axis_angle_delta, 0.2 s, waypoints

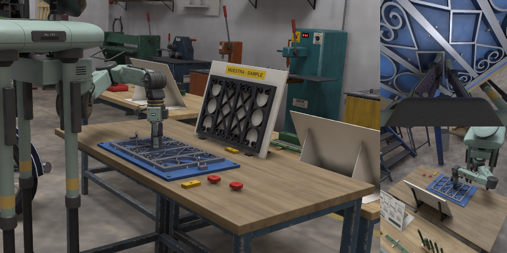R 450 -209 884, -3 -9 -100, -86 -50 7, 3. Base. Camera -885 -1420 1359, 77 60 -22, 63 -78 4

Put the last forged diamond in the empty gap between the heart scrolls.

position: 0.0 0.0 -0.5; rotation: 0.93 -0.36 0.00 1.9; gripper: 0.0
base: 0.0 0.0 0.0
